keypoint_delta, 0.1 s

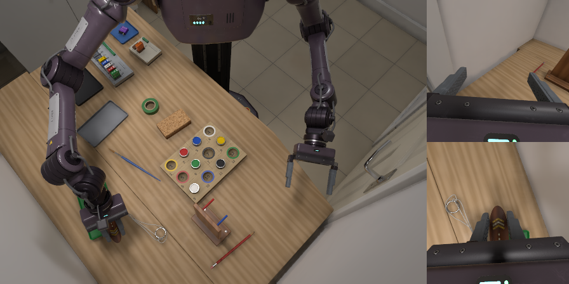R -298 933 109, 9 87 -48, -87 -16 -46, 31. L 262 907 237, -18 28 -94, -98 -6 17, 110. Base. Camera 1035, -2 92 39, 100 2 0

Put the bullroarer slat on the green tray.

R453511522514497509528507513 L500500500
